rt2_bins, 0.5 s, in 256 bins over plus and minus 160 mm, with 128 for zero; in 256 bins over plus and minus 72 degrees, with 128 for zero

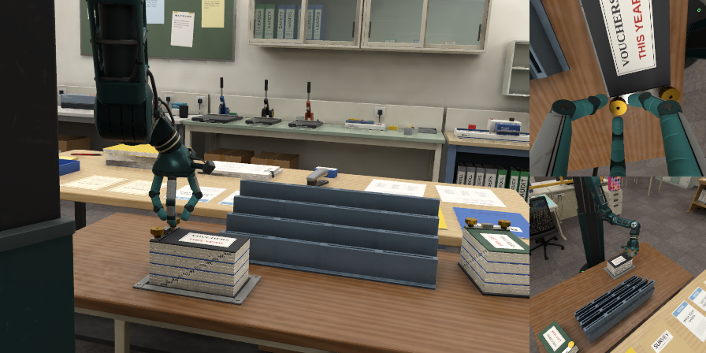R 436 229 133, -2 -1 -100, -92 38 1, 36, tips 0 -26 152, 23 13 152, -22 13 152. Base. Camera -414 -603 461, 81 56 -19, 58 -82 4

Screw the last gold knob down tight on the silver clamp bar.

0 129 128 128 129 128 193 193 128 128 128 128 128 128 128 128 128 128 128 128
